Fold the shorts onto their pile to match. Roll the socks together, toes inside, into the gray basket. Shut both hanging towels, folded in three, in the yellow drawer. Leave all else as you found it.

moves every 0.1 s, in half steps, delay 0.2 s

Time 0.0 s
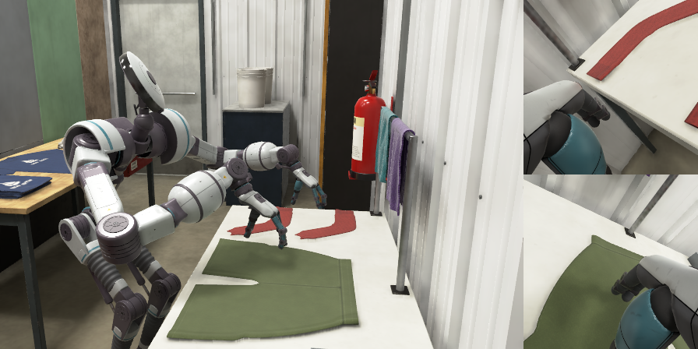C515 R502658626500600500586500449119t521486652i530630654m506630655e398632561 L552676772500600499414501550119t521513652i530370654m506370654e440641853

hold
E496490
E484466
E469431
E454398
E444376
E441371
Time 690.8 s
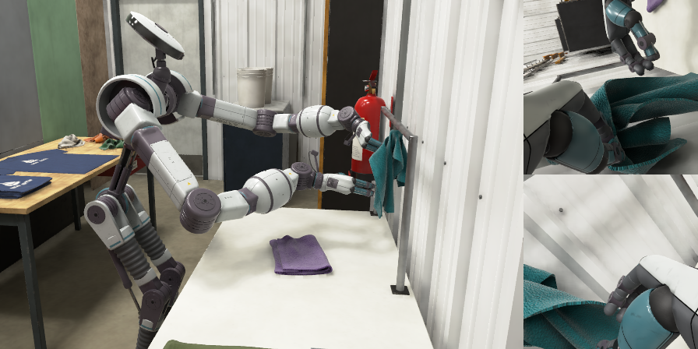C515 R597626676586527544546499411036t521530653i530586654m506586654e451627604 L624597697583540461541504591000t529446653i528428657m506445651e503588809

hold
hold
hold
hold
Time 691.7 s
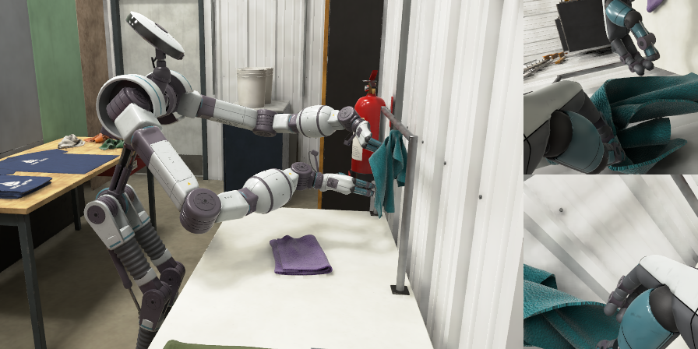C515 R597626676586527544546499411036t521530653i530586654m506586654e451627604 L624597697583540461541504591000t529446653i528428657m506445651e503588809

hold
hold
hold
hold
hold
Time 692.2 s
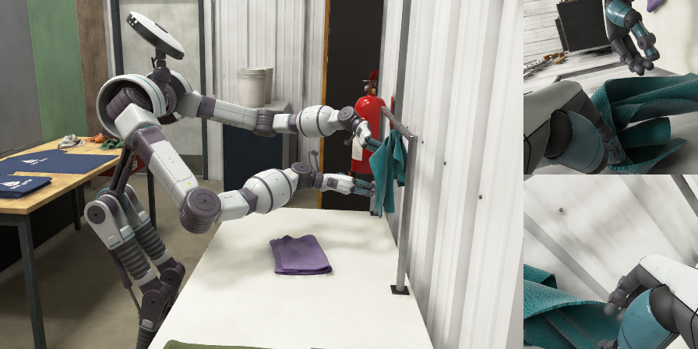C515 R597626676586527544546499411036t521530653i530586654m506586654e451627604 L624597697583540461541504591000t529446653i528428657m506445651e503588809

R496500486500498500500 L500526502
R488496474502496498500
R484492464502496498500e468506472 L500524500
R484494464502494498500e462516480 L500524498508502502500
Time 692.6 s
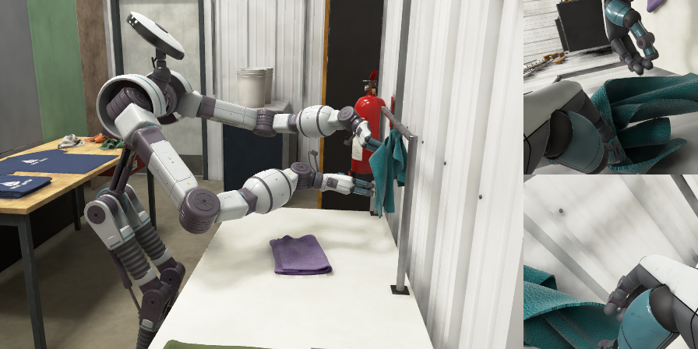C515 R596625674585526545547499412036t521530653i530586654m506586654e450627604 L624597697583540461541504591000t529446653i528428657m506445651e503588809

R483490458502494498500 L502522500
R483488454502494496500 L502520502
R481486448502494496500 L502520500506502504500
R481486446504494496500e463480450 L500516500
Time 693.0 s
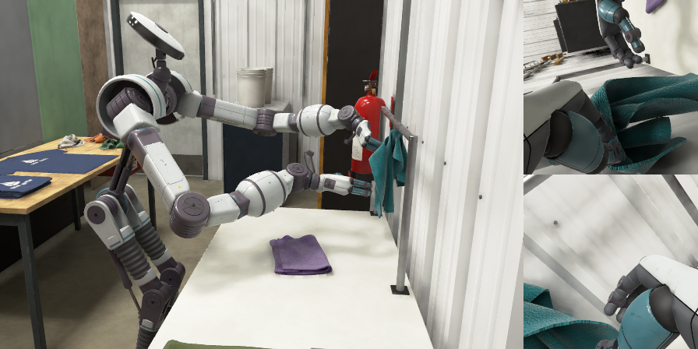C515 R592623666584524549550500413036t521530653i530586654m506586654e443628598 L624597697583540461542503591000t529446653i528429657m506445651e504587809

R481484440504492496500e459482451 L500514500
R483482436504492496500e453496461 L500514500506500502500
R487480434504492496500 L500514500508500502500
R489480432504490494500 L500512500
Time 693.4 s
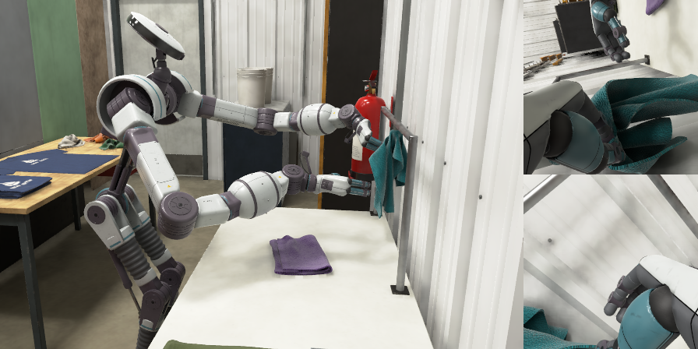C515 R588619655582521553554500416036t521530653i530586654m506586654e435625589 L624596697582542461542502591000t529446653i528429657m507445650e504586809

R493478430504490494500 L500510500506502502500
R493484430504490496500 L502510500
R495480436504492496500e468480470 L502508500
R495482438504492496500e470484476 L502508500504500502500
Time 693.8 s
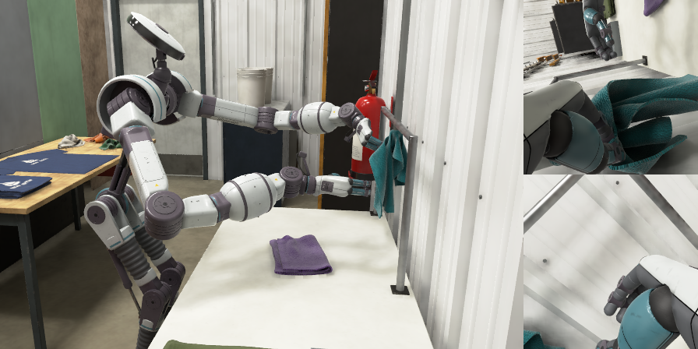C515 R585614642579516559559500420036t521530653i530586654m506586654e427622581 L624596697582543462542500591000t529446653i529429657m507446650e505584809

R497484444504492496500 L500506500
R497484446502492496500 L500506500504502502500
R497488454502492496500 L500508500504502502500
R497488456502494498500 L500506500
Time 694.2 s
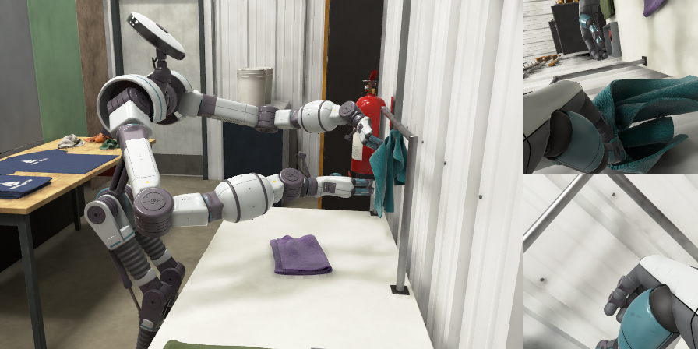C515 R584609630576512564564500423036t521530653i530586654m506586654e421618575 L624595697582544462542499591000t530446653i529429657m507446650e505583809

R497490460502496498500 L500506500
R498488466502496498500 L500506500502500502500
R498496480
hold
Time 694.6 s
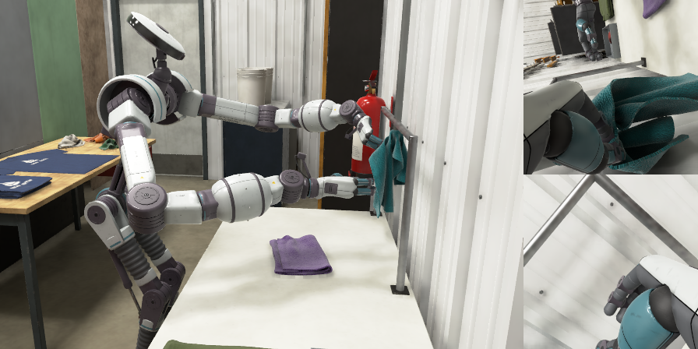C515 R583606621574510567567500426036t521530653i530586654m506586654e417613570 L624594697581544462543499590000t530446653i529429657m507446650e505582809

hold
hold
hold
hold
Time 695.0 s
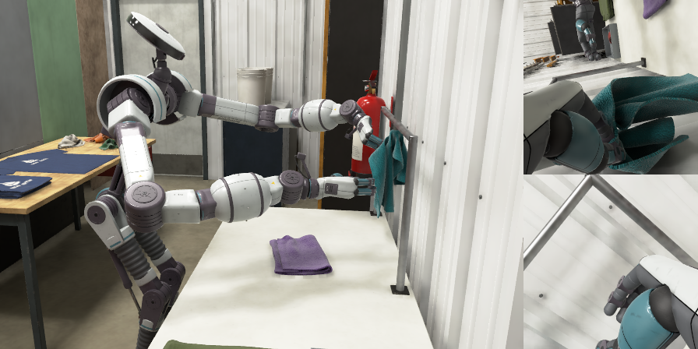C515 R583606619573509568568500427036t521530653i530586654m506586654e416611569 L624594697581545462543499590000t530446653i529429657m507446650e505582809

hold
R500500498
hold
R500500500
hold
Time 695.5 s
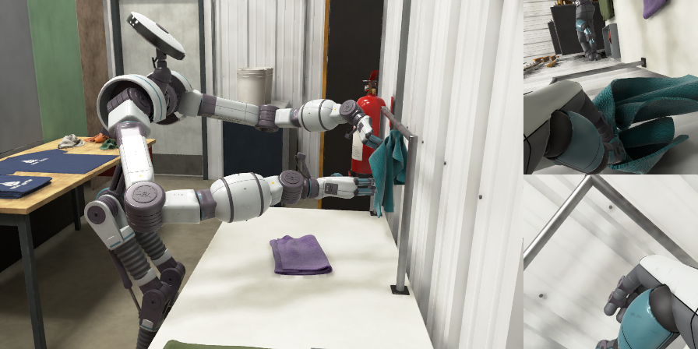C515 R582606619573509568568500426036t521530653i530586654m506586654e416611569 L624594697581545462543499590000t530446653i529429657m507446650e505582809

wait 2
L500510494496500502500
L498514490490498502500
L496518486484496504500
L496518486482496504500
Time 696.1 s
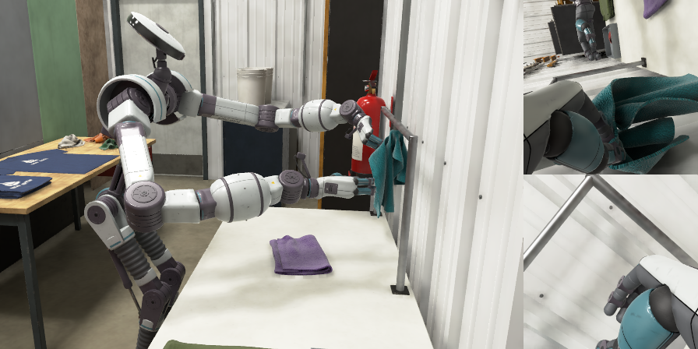C515 R582606620573509568568500427036t521530653i530586654m506586654e416611569 L624594697581545462543500590000t530446653i529429657m507446650e505582808

L496522482478496504500
L496526478474496504500
L496528476474494504500
L494530476474494504500
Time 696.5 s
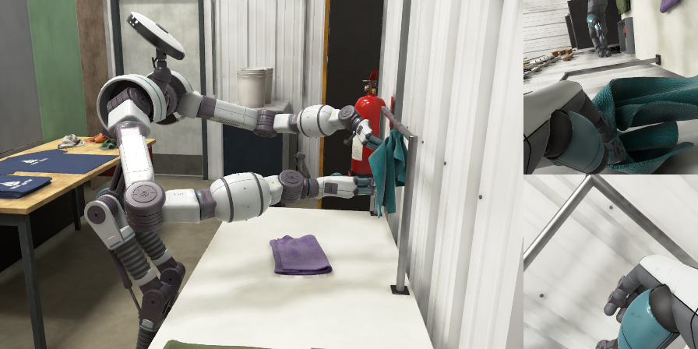C515 R582605620573509568568500427036t521530653i530586654m506586654e416611569 L623595694581541458540513591000t530446653i529429657m507446650e504589808

L494530476476496504500
L494532478480496504500
L496532478484498504500
L494532478488498504500
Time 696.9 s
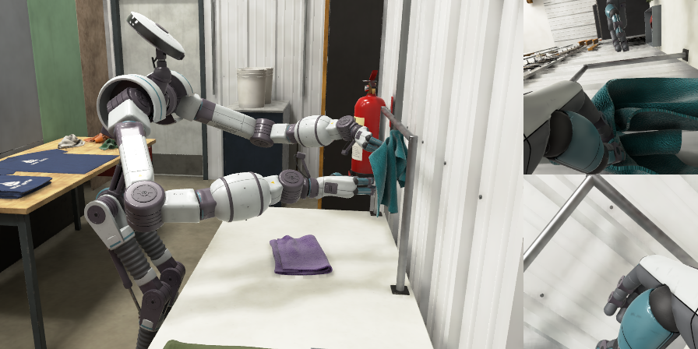C515 R582605620573510568568500427036t521530653i530586654m506586654e416611569 L623597690582535454536531588000t529446653i529429657m507446650e500600805

L496530482494500502500
L496528486
hold
hold
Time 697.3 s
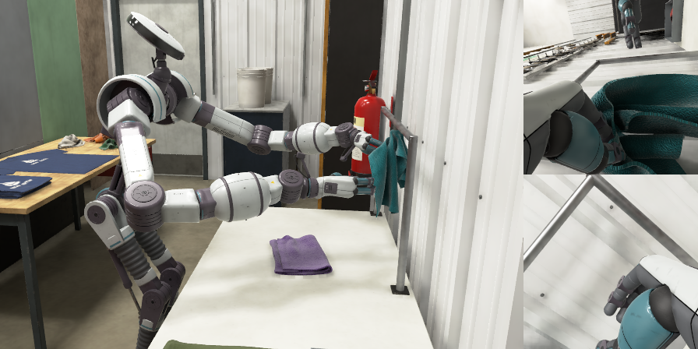C515 R582605620573510568568500427036t521530653i530586654m506586654e416611569 L622598689582531453533542585000t529446653i528429657m507446650e498607801

hold
hold
L496526482498500504500
L494522476492498506500
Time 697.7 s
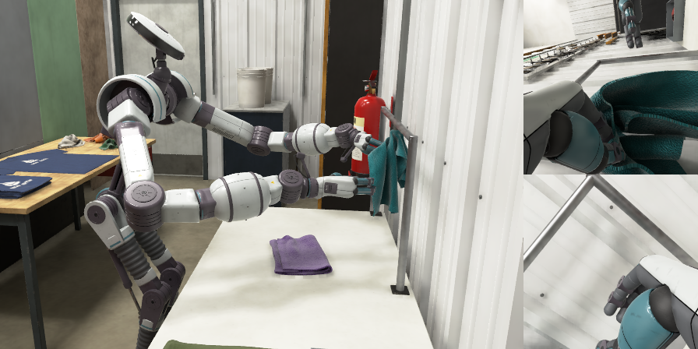C515 R582605620573510568568500427036t521530653i530586654m506586654e416611569 L622598688583530452533542584000t529446653i528429657m507446650e498608801

L492520472486496508500
L492516470484496510500
L492516466478494510500
L493512462476494510500
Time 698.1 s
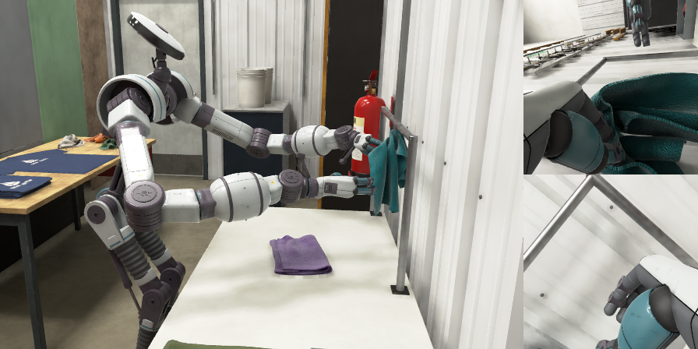C515 R582605620573510568568500427036t521530653i530586654m506586654e416611569 L622597687583529452530549582000t529446653i528429657m507446650e496611799

L493512462476492510500
L492510464480494510500
L492512468482494508500
L490510470486496506500
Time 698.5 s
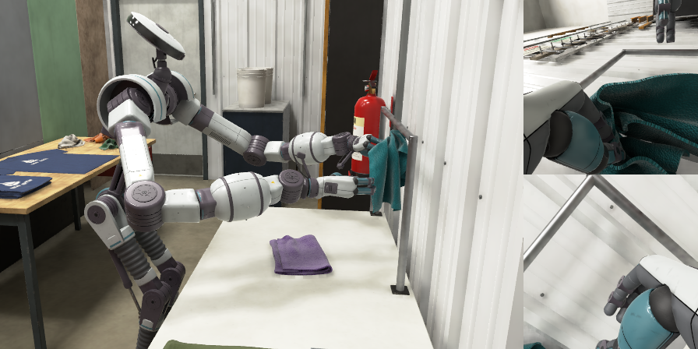C515 R582605620573510568568500427036t521530653i530586654m506586654e416611569 L621596683583526451522565572000t529446653i528429657m507447650e493619792

hold
L494514478
hold
hold
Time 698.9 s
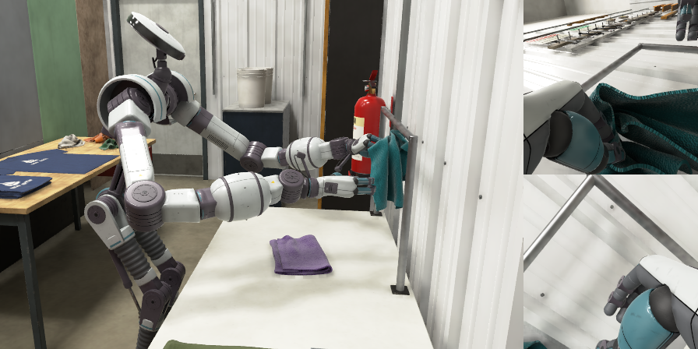C515 R582605620573510568568500427036t521530653i530586654m506586654e416611569 L621595680584524452516574565000t529446653i528428657m507447650e490624787

hold
hold
L494512478498500504500
L492508474490500506500
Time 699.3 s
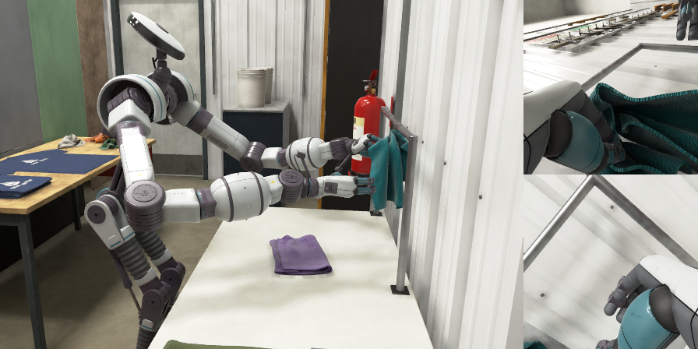C515 R582605620573510568568500427036t521530653i530586654m506586654e416611569 L621595680584523452516574565000t530446653i528428657m507447650e490624787

L492504472486498510500
L492500470482498512500
L492494468480496512500
L492494468478494512500
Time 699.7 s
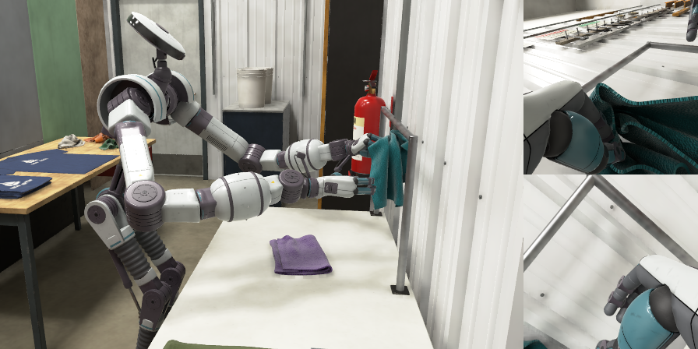C515 R582606620573510568568500427036t521530653i530586654m506586654e416611569 L620594679584523451513580559000t530446653i528428657m507447650e489627784

L490492468478494512500
L490492468478496512500
L492494472482498510500
L492496472486498508500
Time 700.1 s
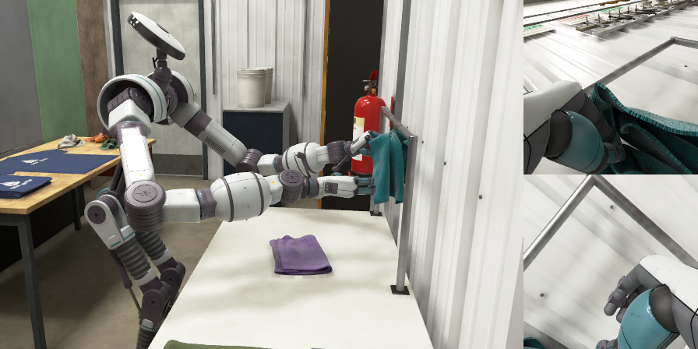C515 R583605620573510568568500427036t521530653i530586654m506586654e416611569 L620591676584522451503589545000t530446653i528428657m507447650e485631776

hold
L492502480498500502500
L494506482
L494506482
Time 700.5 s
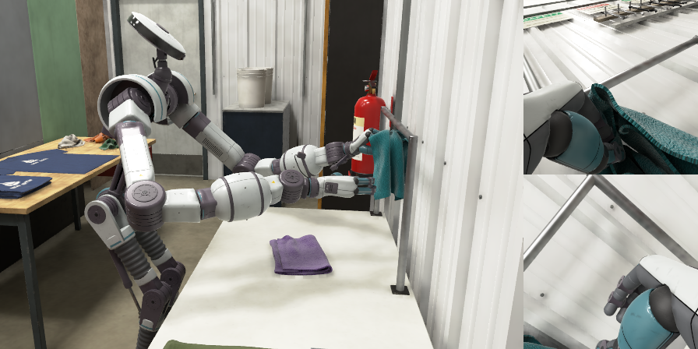C515 R583605620573510568568500427036t521530653i530586654m506586654e416611569 L619589674584521450497594535000t530446653i528428657m507447650e483634770

L494506482504502500500
hold
hold
hold
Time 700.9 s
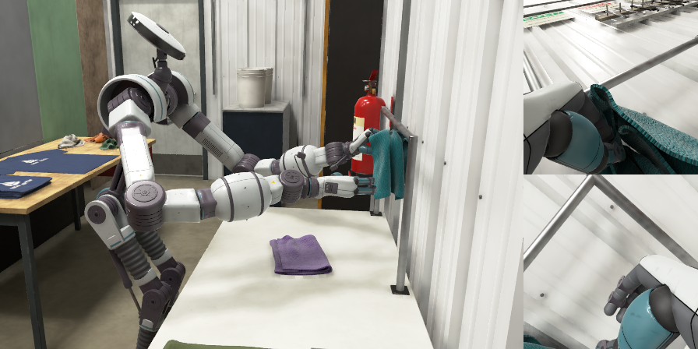C515 R583605620573510568568500427036t521530653i530586654m506586654e416611569 L619589674584521450497594534000t530446653i528428657m507447650e482635769

hold
hold
hold
hold
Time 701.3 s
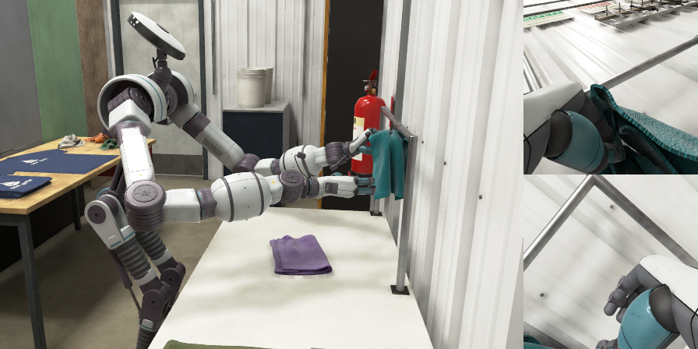C515 R583605620573510568568500427036t521530653i530586654m506586654e416611569 L619589674584521450497594534000t530446653i528428657m507447650e483635770

hold
hold
hold
hold
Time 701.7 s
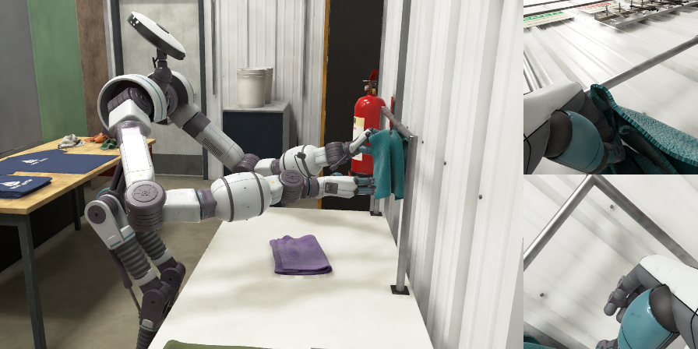C515 R583606620573510568568500427036t521530653i530586654m506586654e416611569 L619589674584521450497594534000t530446653i528428657m507447650e483635769

hold
L494510476506502500500
L492512472
L492514468508502498500
L490518464
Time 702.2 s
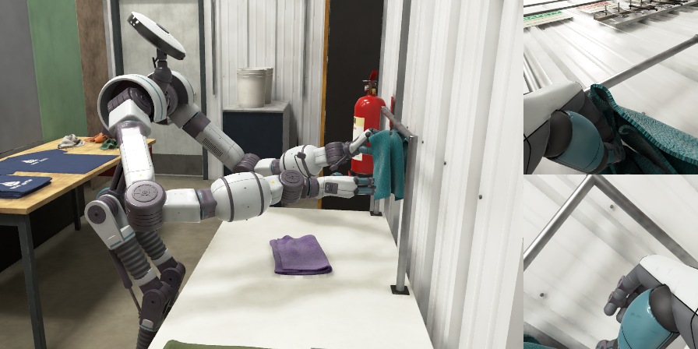C515 R583606620573510568568500427036t521530653i530586654m506586654e416611569 L619589674584522451497594535000t530446653i528428657m507447650e483634770

L492514466508504500500
hold
L490510468506504500500
hold
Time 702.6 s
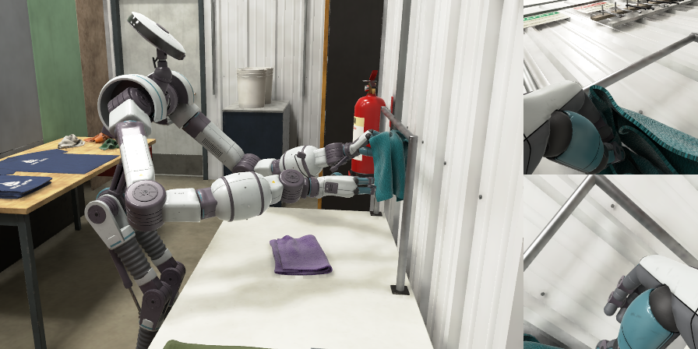C515 R583605621573510568568500427036t521530653i530586654m506586654e416611569 L620590674585522452497593537000t529446653i528428657m507447650e483634769

hold
hold
L491514462
L491516458
